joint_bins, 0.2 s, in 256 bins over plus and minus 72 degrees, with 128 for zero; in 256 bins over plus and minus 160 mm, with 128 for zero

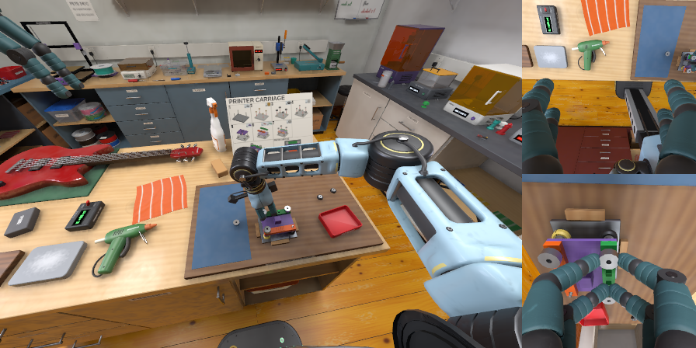R joints 90 21 -102 95 -96 94 -106, 448 -93 953, 1 -29 -96, 100 2 0, 15, tips 19 -15 130, 19 15 131, -19 6 127, -19 -6 127. L joints 154 29 -139 59 -42 111 -75, 476 304 1351, 0 0 -100, 0 -100 0, 112, tips 19 66 131, 19 -66 131, -19 -66 131, -19 66 131. Torso joints 745. Base. Head -10 45. Camera 134 -13 1448, 69 -12 -71, -17 -98 0

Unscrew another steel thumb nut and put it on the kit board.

131 133 125 139 119 119 91 0 128 128 128 128 128 128 128 128 128 128 128 128 128 128 128 128 128 128 128 255 128 128 128 128 128 128 128 128 128 128 128 128 128 128 128 128 128 128
